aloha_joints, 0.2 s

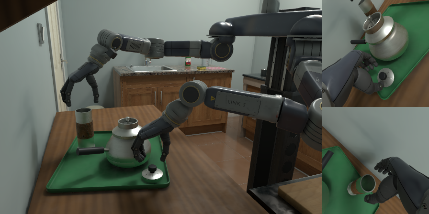R joints 25 90 -82 56 68 -64 29, 704 -157 198, 0 0 -100, 100 9 0, 78, tips 15 0 124, 21 93 126, 4 93 126, -13 94 122, -27 92 108. L joints 43 67 -85 92 61 -58 10, 542 97 75, 0 0 -100, -78 62 0, 45, tips 15 -17 124, 21 -77 125, 4 -77 125, -12 -78 122, -28 -80 109. Torso joints 569. Base. Camera 792 684 422, -41 -87 -29, -91 42 2
[0.742, 1.169, -1.491, 1.602, 1.058, -1.016, 0.178, 0.47, 0.015, -0.017, 0.124, 0.021, -0.077, 0.125, 0.004, -0.077, 0.125, -0.012, -0.078, 0.122, -0.028, -0.080, 0.109, 0.432, 1.577, -1.424, 0.982, 1.191, -1.117, 0.512, 0.81, 0.015, 0.000, 0.124, 0.021, 0.093, 0.126, 0.004, 0.093, 0.126, -0.013, 0.094, 0.122, -0.027, 0.092, 0.108, 0.569, 0.000, 0.000, 0.000]

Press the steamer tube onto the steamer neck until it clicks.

[0.741, 1.168, -1.492, 1.600, 1.057, -1.014, 0.177, 0.47, 0.015, -0.016, 0.124, 0.021, -0.077, 0.125, 0.004, -0.077, 0.125, -0.012, -0.077, 0.122, -0.028, -0.079, 0.109, 0.433, 1.577, -1.424, 0.984, 1.190, -1.117, 0.514, 0.81, 0.015, 0.001, 0.124, 0.021, 0.092, 0.126, 0.004, 0.094, 0.126, -0.013, 0.093, 0.122, -0.028, 0.094, 0.107, 0.569, 0.000, 0.000, 0.000]
